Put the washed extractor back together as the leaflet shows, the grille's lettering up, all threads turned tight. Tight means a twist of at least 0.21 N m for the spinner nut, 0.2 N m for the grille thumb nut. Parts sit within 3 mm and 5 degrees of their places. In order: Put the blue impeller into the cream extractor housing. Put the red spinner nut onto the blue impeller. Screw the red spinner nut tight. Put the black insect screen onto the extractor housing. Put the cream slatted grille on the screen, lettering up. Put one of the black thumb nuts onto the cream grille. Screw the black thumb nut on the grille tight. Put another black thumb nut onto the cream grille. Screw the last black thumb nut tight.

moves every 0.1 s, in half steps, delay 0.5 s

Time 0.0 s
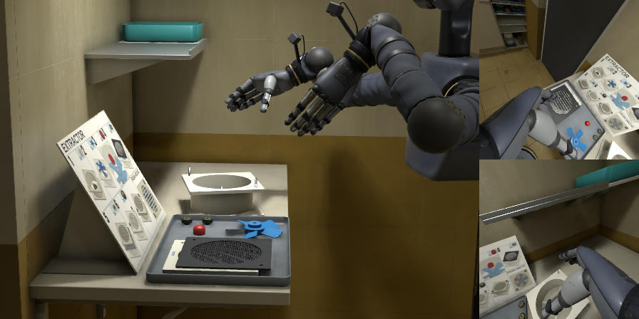C513 R505578753446565447427495568096t515488623i521606624m504606625r487607622l472604602e571580832 L531564650446565553538463585096t515512623i521394624m504394625r487393622l472396602e582560579

hold
L500500502
L500504508504502499500
L498512518509502496500
L498522528516504493500e495510503
L500530541523506488500e498510502
L502536551529506485500e495514503
L506540562535506480500e491518506
L512544572542504476500e491522504
L517546579547502469500e491522504
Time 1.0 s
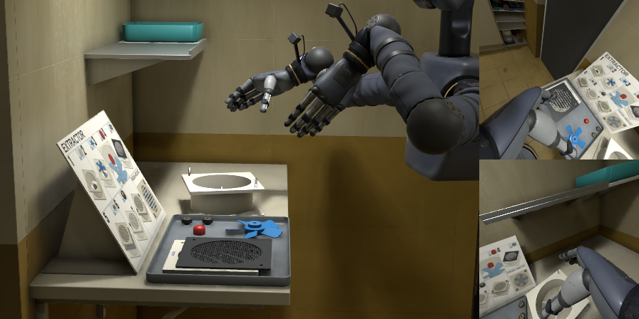C513 R505578753446565447427495568096t515488623i521606624m504606625r487607622l472604602e571580832 L531566653448564556538458583096t515512623i521394624m504394625r487393622l472396602e581561579

L524546586552502464500e488530510
L531544590558498456500e490536508
L537540591562494447500e492538509
L543534590563490439500e491540513
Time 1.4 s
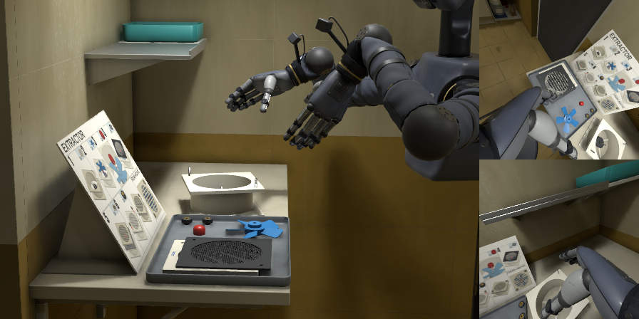C513 R505578753446565447427495568096t515488623i521606624m504606625r487607622l472604602e571580832 L532573666457554572535436569096t515512623i521394624m504394625r487393622l472396602e579565580

L544526586563486431500e494542511
L543518582562482425500e496546509
L538510575562478416500e498546512
L533506568561476410500e500548512
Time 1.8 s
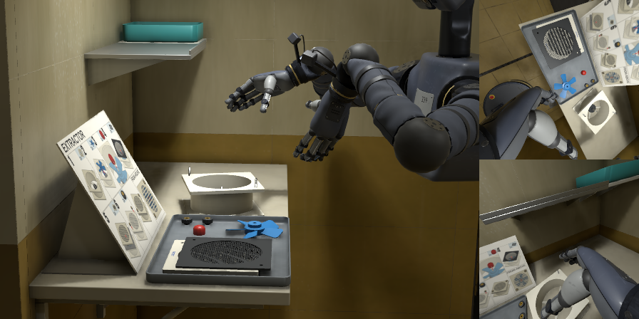C513 R505578754446565447427495568096t515488623i521606624m504606625r487607622l472604602e571580832 L537581683468535588516411542096t515512623i521394624m504394625r487393622l472396602e577570582

L525502560558474405500e502550511
L514504550554472403500e505552515
L504506540553472400500e509552514
L494512531549472400500
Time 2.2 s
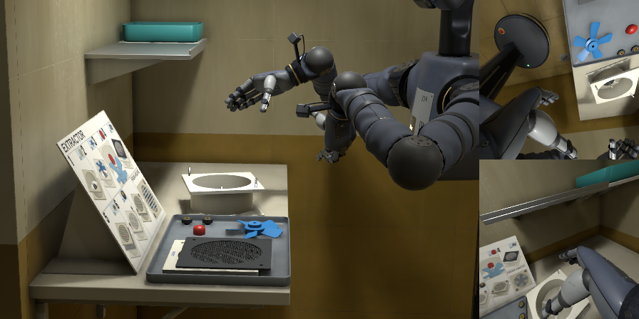C513 R505578754446565447427495568096t515488623i521606624m504606625r487607622l472604602e571580832 L546586704466504594460409490096t515512623i521394624m504394625r487393622l472396602e575581585

L485520524544472401500
L482528517542470404500
L482536511539470408500
L481542504536472411500e517546516
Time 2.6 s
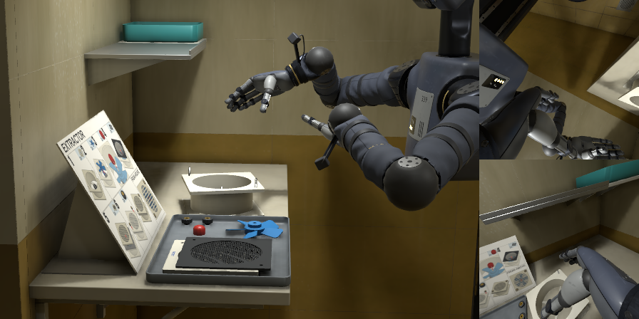C513 R505578754446565447427495568096t515488623i521606624m504606625r487607622l472604602e571580832 L550587716447496584421467448096t515512623i521394624m504394625r487393622l472396602e575591588

L482550500533472419500e518540514
L484554497527474426500e516534513
L489556494524474433500e516532511
L493556493520476441500e514528511
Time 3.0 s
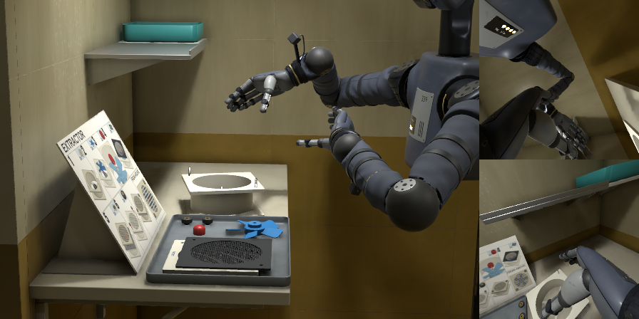C513 R505578754446565447427495568096t515488623i521606624m504606625r487607622l472604602e571580832 L546592720432515572438542434096t515512623i521394624m504394625r487393622l472396602e578602592

L497552493518478449500e514524511
L500546492515480458500e513518509
L502538492511484467500e509514506
L501530494507488475500
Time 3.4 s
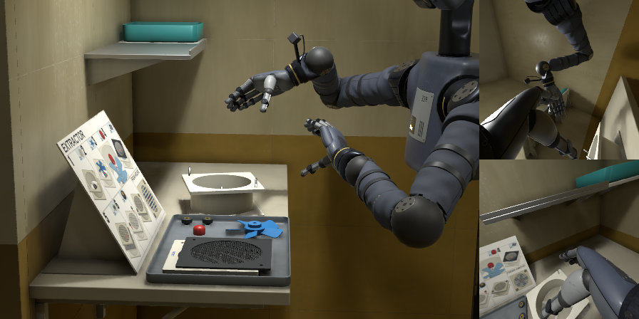C513 R505578754446565447427495568096t515488623i521606624m504606625r487607622l472604602e571580832 L542604720435539565489580441096t515512623i521394624m504394625r487393622l472396602e581609595

L501520496504492482500
L500510498502496492500
hold
L500500500500500500500
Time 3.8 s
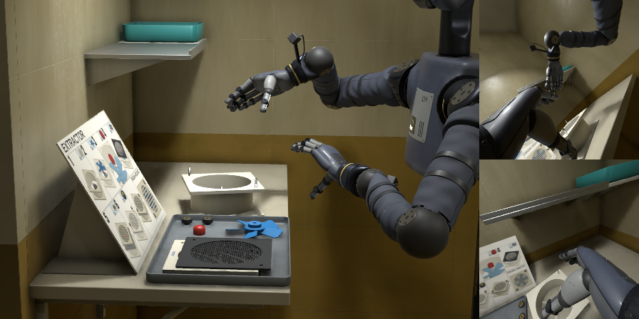C513 R505578754446565447427495568096t515488623i521606624m504606625r487607622l472604602e571580832 L542615718442553561528584454096t515512623i521394624m504394625r487393622l472396602e584614596

hold
hold
R500498500 L500496500
R500490500e500490500 L500490500e496486499
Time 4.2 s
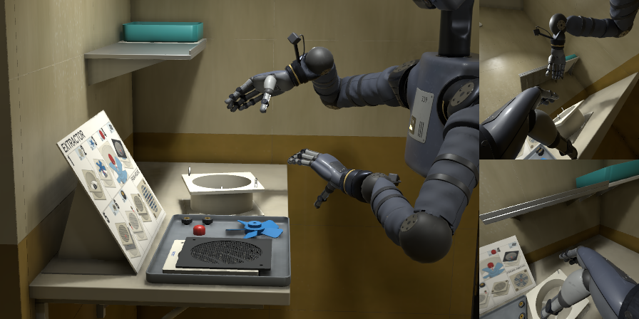C513 R505578754446565447427495568096t515488623i521606624m504606625r487607622l472604602e571580832 L542619717445557560539582458096t515512623i521394624m504394625r487393622l472396602e585615597

R500478500e500478500 L500478500e496474499
R500466500e500464500 L500466500e500464500
R502456500e498458500 L500456500e500458500
R502444500e496454497 L500446500e496452499
R500446500e496454497 L500446500e496452499
R500452500e498454500 L500450500e498454500
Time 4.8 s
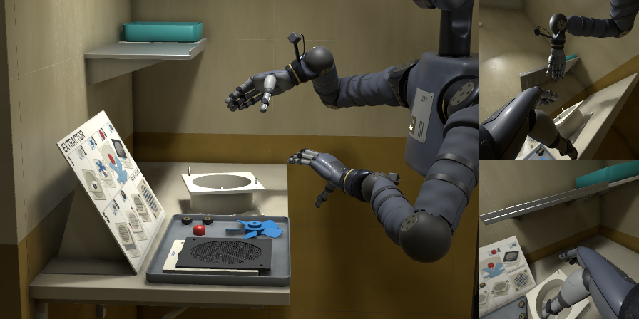C513 R505576754446565447427495568096t515488623i521606624m504606625r487607622l472604602e571578832 L542618717445557560539582458096t515512623i521394624m504394625r487393622l472396602e585613597

R500456500e500456500 L500456500e500456500
R500458500e500456500 L502458500e500456500
R500458500e500456500 L502458500e500458500
R500458500e500458500 L500458500e500460500
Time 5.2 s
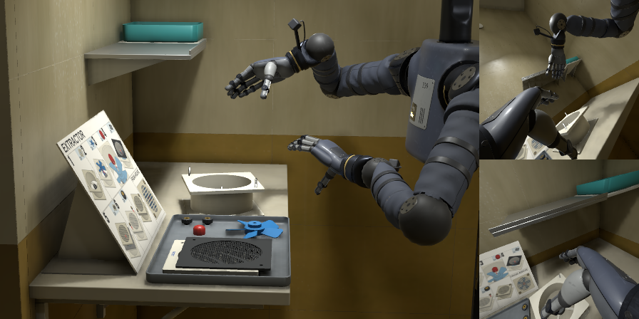C513 R505566754446565447427495568096t515488623i521606624m504606625r487607622l472604602e570568832 L542607717445557560539582458096t515512623i521394624m504394625r487393622l472396602e584603597

R500460500e500460500 L500458500e500460500
R500462498e500460500 L500460500e502460500
R502460498e502458500 L500460500e502458500
R502456500e500456500 L500458498e500456500
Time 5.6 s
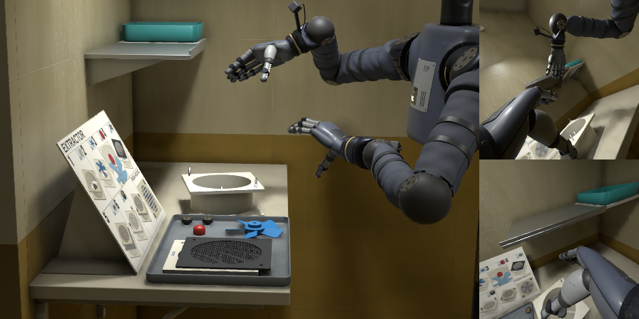C513 R505556754446565447427495568096t515488623i521606624m504606625r487607622l472604602e570559832 L542598717445557560539582458096t515512623i521394624m504394625r487393622l472396602e584593597

R500458500e500458500 L500460498e500458500
R500464500e502460500 L500462500e502462500
R500472500e505462503 L500470500e506464501
R500482500e505476503 L500482500e506476501
